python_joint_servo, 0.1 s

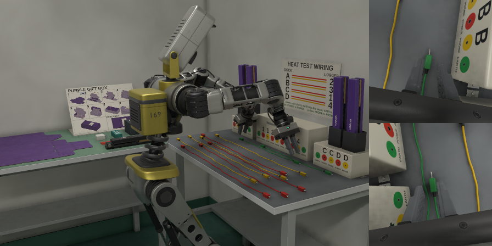R joints 96 10 -123 66 -94 84 -34, 553 -170 854, 12 -49 -86, -99 -4 -11, 22. L joints 97 21 -124 72 -99 82 -37, 553 247 853, 11 50 -86, 99 -4 11, 22. Torso joints 379. Base. Camera -602 -1491 1401, 41 88 -23, 90 -43 -3
right.servo_j([1.678, 0.169, -2.142, 1.154, -1.644, 1.469, -0.594])
right.gripper.move(0.022)
left.servo_j([1.697, 0.364, -2.160, 1.261, -1.720, 1.428, -0.653])
left.gripper.move(0.022)
torso.move(0.379)
base.move(0.000, 0.000, 0.000)

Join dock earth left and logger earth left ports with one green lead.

right.servo_j([1.652, 0.176, -2.154, 1.144, -1.661, 1.444, -0.593])
left.servo_j([1.667, 0.371, -2.167, 1.245, -1.736, 1.393, -0.665])
